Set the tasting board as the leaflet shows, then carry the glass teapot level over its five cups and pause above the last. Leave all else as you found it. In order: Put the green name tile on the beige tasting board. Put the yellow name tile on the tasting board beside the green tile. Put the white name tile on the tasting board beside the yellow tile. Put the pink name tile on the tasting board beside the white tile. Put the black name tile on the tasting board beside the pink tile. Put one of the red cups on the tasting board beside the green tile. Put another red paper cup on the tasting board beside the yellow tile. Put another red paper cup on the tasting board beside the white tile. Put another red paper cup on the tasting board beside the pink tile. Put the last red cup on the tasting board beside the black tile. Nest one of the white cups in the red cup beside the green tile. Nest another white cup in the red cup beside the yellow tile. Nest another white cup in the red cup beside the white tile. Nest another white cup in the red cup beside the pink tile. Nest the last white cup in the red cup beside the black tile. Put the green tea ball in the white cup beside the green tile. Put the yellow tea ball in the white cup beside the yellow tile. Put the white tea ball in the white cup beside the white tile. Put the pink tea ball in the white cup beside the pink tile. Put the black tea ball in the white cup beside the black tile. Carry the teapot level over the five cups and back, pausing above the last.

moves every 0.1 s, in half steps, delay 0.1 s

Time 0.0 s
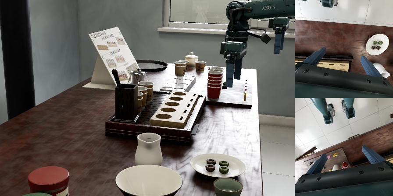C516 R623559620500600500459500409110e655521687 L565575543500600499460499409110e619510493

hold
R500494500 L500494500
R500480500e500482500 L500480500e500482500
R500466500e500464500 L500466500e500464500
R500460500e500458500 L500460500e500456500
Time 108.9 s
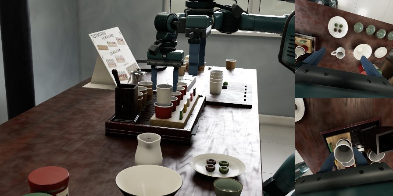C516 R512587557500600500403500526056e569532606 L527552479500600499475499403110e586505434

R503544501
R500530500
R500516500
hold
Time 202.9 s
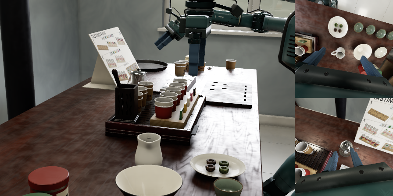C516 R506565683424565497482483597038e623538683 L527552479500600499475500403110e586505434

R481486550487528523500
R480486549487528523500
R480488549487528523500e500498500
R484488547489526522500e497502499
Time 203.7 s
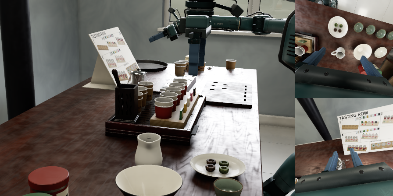C516 R499560701411543517519500598038e622540682 L527552479500600499475499403110e586504434

hold
hold
hold
R500506500e500506500 L500506500e499510498
R500518500e500518500 L500518500e499522498
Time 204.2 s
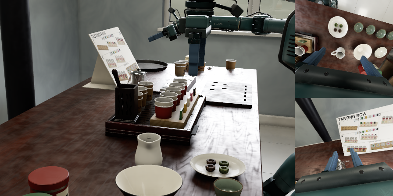C516 R499560702411542518519500598038e622540682 L527552479500600499475499403110e586505434

R500532500e500530500 L500532500e500534500
R500542500e500540500 L500542500e500542500
R500550500e500546500 L500550500e499546498
R500550500e500544500 L500550500e499544498
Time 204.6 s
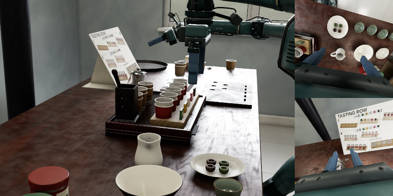C516 R499568702411542517519500598038e622548682 L527560479500600499475499403110e586514434

R500546500e500540500 L500546500e500542500
R500540500e500540500 L500542500e500542500
R501538502e500540500 L500538500e500540500
R500540500e500540500 L500538500e500538500
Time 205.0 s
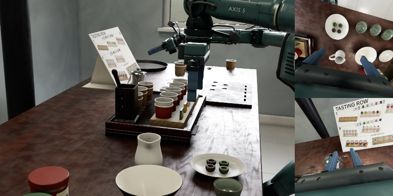C516 R499578702411542518519500598038e622557682 L528570479500600499475499403110e586522433

R500538500e500540500 L500538500e500538500
R500538500e500538500 L500538500e500538500
R500536500e500536500 L500536500e500538500
R500536500e500538500 L500538500e500538500
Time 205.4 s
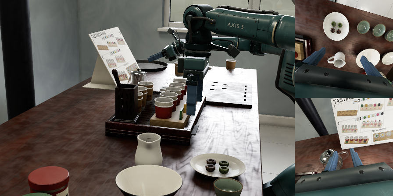C516 R499586702411542517519500598038e622565682 L528578479500600499475499403110e586531433

R500538500e500538500 L500538500e500538500
R500540500e500538500 L500538500e500538500
R500536500e500538500 L500536500e501538502
R500536500e500540500 L500536500e501540502
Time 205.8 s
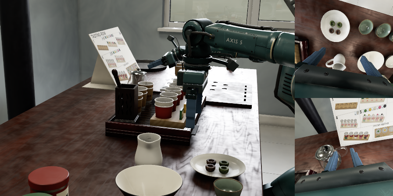C516 R499594702411542518519500598038e622574682 L528586479500600499475499403110e586539434

R500534500e500540500 L500532500e501540502
R500524500e500532500 L500524500e501530502
R500510500 Le500514500
hold
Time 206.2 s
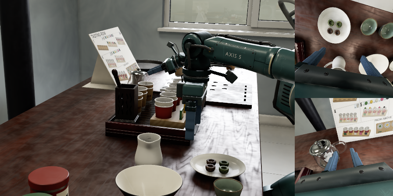C516 R499600702411542517519500598038e622580682 L527592479500600499475499403110e586545434

L500502500
hold
hold
hold
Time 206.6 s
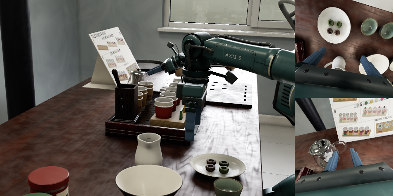C516 R499600702411542518519500598038e622580682 L527592479500600499475499403110e586545434

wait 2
R485508506500502500500
R467516510500506500500
R457522513500506500500
R457522513500506500500
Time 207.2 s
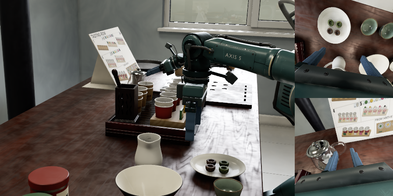C516 R495602703412542520522500598038e616581680 L527592479500600499475499403110e586545434

R458522515
R459520512
R464516509
R470514507
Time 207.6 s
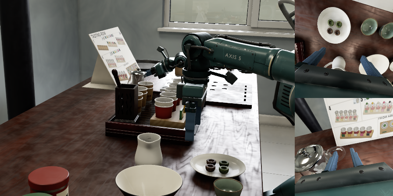C516 R486607706412542521523500597038e606583674 L527592479500600499475499403110e586545434

R482508505
hold
hold
hold
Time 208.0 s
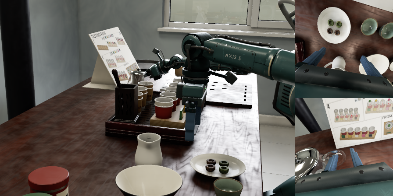C516 R483608706412542521524500597038e603584672 L527592479500600499475499403110e586545434

hold
R500500500500500500462
hold
hold
hold
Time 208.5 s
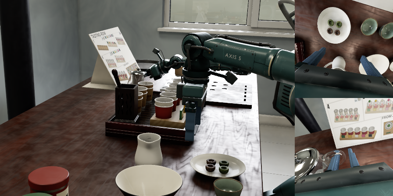C516 R483608706412542521524500597018e603584672 L527592479500600499475499403110e586545434

hold
hold
hold
hold
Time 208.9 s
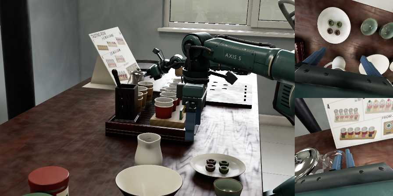C516 R483608706412542521524500597012e603584672 L528592479500600499475499403110e586545434

hold
hold
hold
R500482500
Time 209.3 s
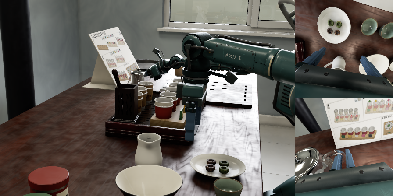C516 R483608706412542521524500597012e603584672 L528592479500600499475499403110e586545434

R498464501
R500450500
R502454499
R502472499
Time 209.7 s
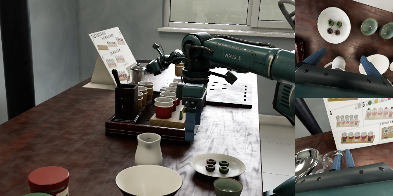C516 R483601707412543522524499597012e603580673 L527592479500600499475499403110e586545434

hold
R499498498
hold
hold
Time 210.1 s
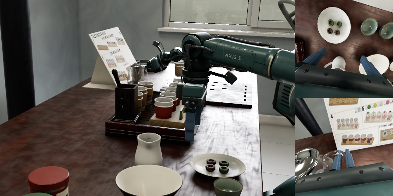C516 R482600707412542522524499597012e603580673 L527592479500600499475499403110e586545434

hold
R502482499
R501464497
R503442492
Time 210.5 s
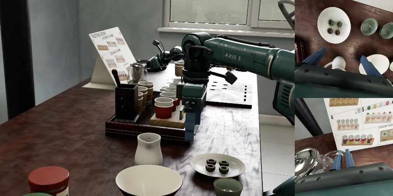C516 R483596706412542522523499597012e603579673 L527592480500600499475499403110e586545434

R502430483
R505424475
R506424463
R509428452496502500500
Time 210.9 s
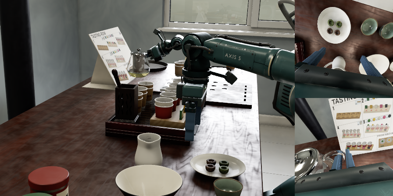C516 R483581701412542521523499597012e604572673 L527592480501600499475499403110e586545434

R510432441
R511438434498500501500
R510442427
R511448425e504472498
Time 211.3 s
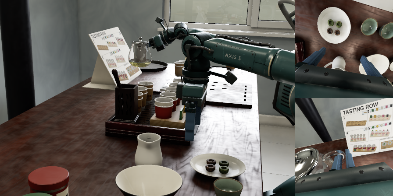C516 R486568688412542522524500597012e606567674 L527592479501600499475499403110e586545434

R511454420e500470496
R512462418
R510468414
R509474412
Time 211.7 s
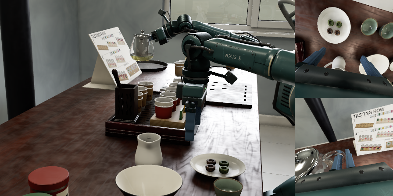C516 R488560670412542522524500597012e605561673 L527592479501600499475499403110e586545434

R510480410
R510488410
R507492409
R507492409
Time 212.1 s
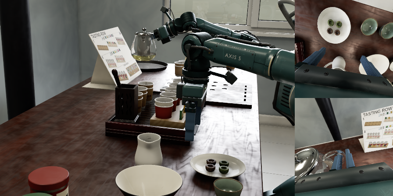C516 R489557651412542522524500597012e601559670 L527592479500600499475499403110e586545434

R509492408e476482476
R509494408e475478473
R510496410
R512496413
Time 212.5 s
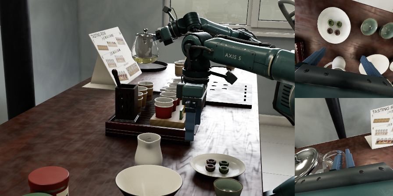C516 R491556631412542522524500597012e596555664 L527592479500600499475499403110e586545434

R513500417
R517504419
R520506425
R522508430
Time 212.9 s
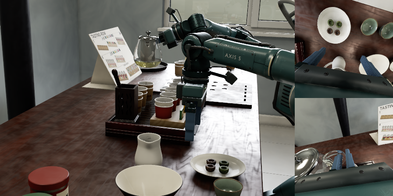C516 R494557614412542522524500597012e590553657 L527592479501600499475499403110e586545434

R524512434
R524514438e484490474
R526516442
R527516443
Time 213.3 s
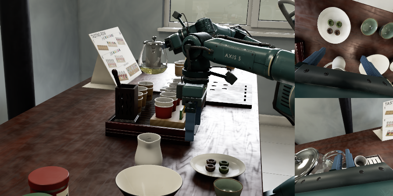C516 R500560601412542522524500597012e586551652 L527592479501600499475499403110e586545434

R527518443
R527518443
R526516446
R526516446
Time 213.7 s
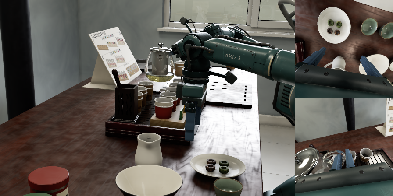C516 R505564589412542522524500597012e583551645 L527592479500600499475499403110e586545434

R525516449
R520512456
R515508468
R508504485
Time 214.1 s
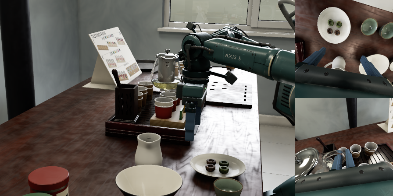C516 R509567579412542522524500597012e579551639 L527592479500600499475499403110e586545434

hold
hold
R502498499
R503498501
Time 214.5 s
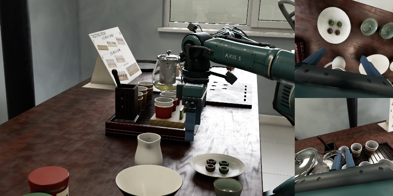C516 R510568579412543522524500597012e579551639 L527592479500600499475499403110e586545434

R506498515
R508498532
R510498546
R514498554e527500549
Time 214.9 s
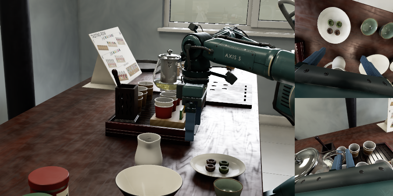C516 R511568585412542522524500597012e582552644 L527592479500600499475500403110e586545434

R516498557
R516498557
R515500555
R515498555
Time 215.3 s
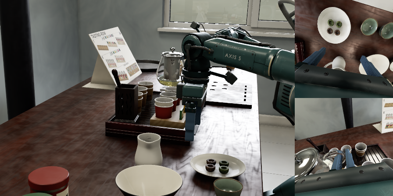C516 R515568597412542522524500597012e589553655 L527592479500600499475500403110e586545434

R516498557
R514498558
R514500558
R515498555e546506541
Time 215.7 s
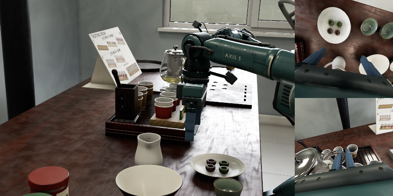C516 R518568610412542522524500597012e597556665 L527592479501600499475500403110e586545434

R515498555
R515498555
R514498558
R516498557
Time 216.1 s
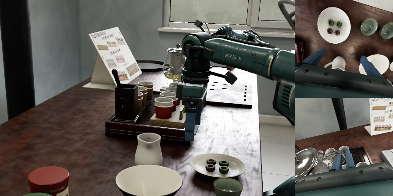C516 R521568622412542522524500597012e607558673 L527592479500600499475500403110e586545434

R516498557
R515498555
R515498555
R515498555
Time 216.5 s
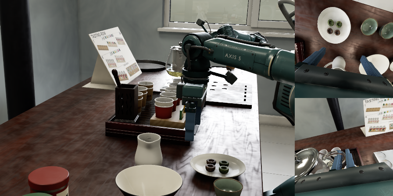C516 R524568634412542522524500597012e618562679 L527592479500600499475500403110e586545434

R514498558e553510520
R514498558e554506517
R515498555
R514498554
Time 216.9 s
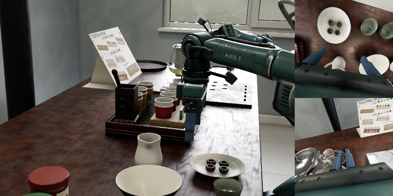C516 R527568646412542522524500597012e629564683 L527592479500600499475500403110e586545434

R512500545
R509498536
R506496520
hold
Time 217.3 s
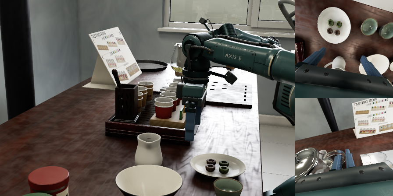C516 R529568654412542522524500597012e635566685 L527592480500600499475499403110e586545434

hold
hold
hold
hold
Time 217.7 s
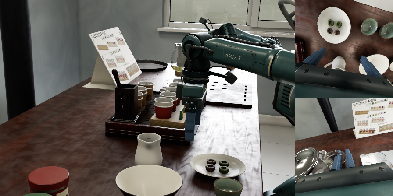C516 R529568654412542522524500597012e635566685 L527592479500600499475499403110e586545434

hold
hold
hold
hold
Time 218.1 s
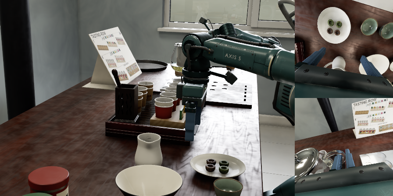C516 R529568654412542522524500597012e635566685 L527592479500600499475499403110e586545434

hold
hold
hold
hold
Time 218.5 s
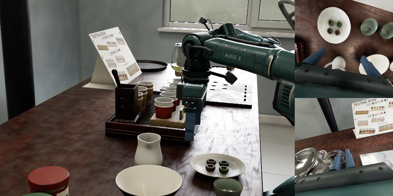C516 R529568654412542522524500597012e635566685 L527592479500600499475499403110e586545434

hold
hold
hold
hold
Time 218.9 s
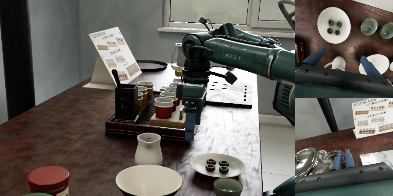C516 R529568654412542522524500597012e635566685 L527592479500600499475499403110e586545434

hold
hold
hold
hold
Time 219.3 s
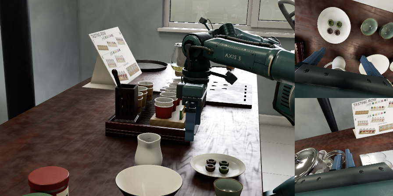C516 R529568654412542522524500597012e635566685 L527592479500600499475499403110e586545434

hold
hold
hold
hold
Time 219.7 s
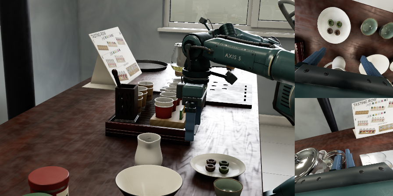C516 R529568654412542522524500597012e635566685 L527592479500600499475499403110e586545434

hold
hold
hold
hold
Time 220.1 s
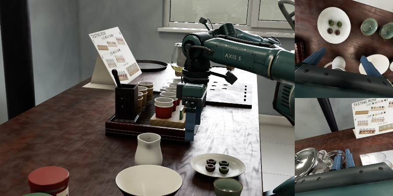C516 R529568654412542522524500597012e635566685 L527592479500600499475499403110e586545434

hold
hold
hold
hold
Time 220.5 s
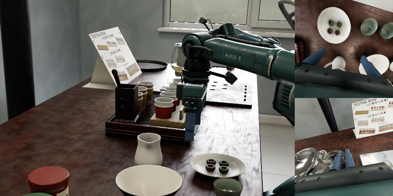C516 R529568654412542522524500597012e635566685 L527592479500600499475499403110e586545434

R490500512
R478502527
R462504544
R451502554
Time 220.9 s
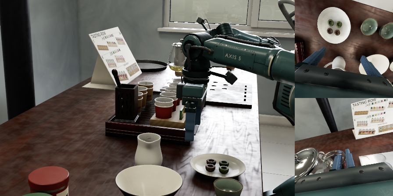C516 R524568659412542522524500597012e634567685 L527592479500600499475499403110e586545434

R444502562
R441502564
R442502566
R442502566e471494492
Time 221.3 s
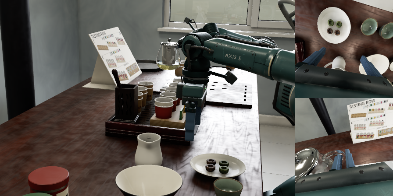C516 R512569673412543522524500597012e628568684 L527592479500600499475499403110e586545434

R443502568
R442500566
R442504566
R443508563
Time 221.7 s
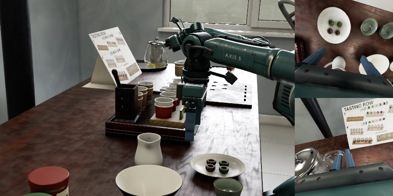C516 R499571688412543522524500597012e620567681 L527592479500600499475499403110e586545434

R446516561
R449528558
R454540551
R461550542
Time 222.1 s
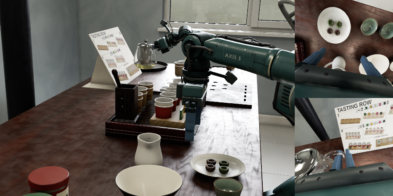C516 R488577700412543522524500597012e609569676 L527592480500600499475499403110e586545434

R471558531
R478564523
R485568514
R491570509
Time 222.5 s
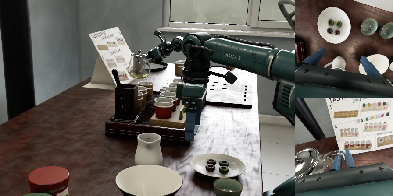C516 R483591706412542522524500597012e603575673 L527592479500600499475499403110e586545434

R497566504
R500560500
R501546497
R501532497
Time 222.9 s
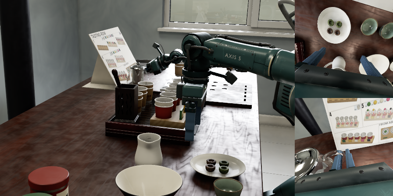C516 R482604707412542522524500597012e603581673 L527592480500600499475499403110e586545434

R503522496
R501518497
R502510499
hold
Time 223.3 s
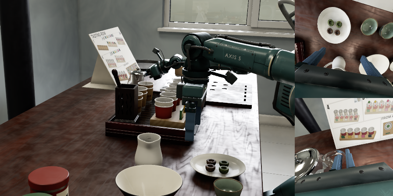C516 R483608707412542522524500597012e603583672 L527592479500600499475499403110e586545434

hold
hold
hold
hold
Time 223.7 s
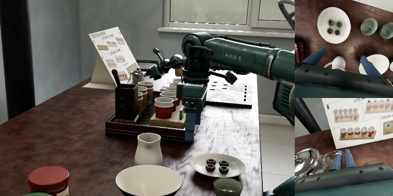C516 R483608707412542522524501597012e603583672 L527592479500600499475499403110e586545434

R500502500502500499526
hold
hold
hold
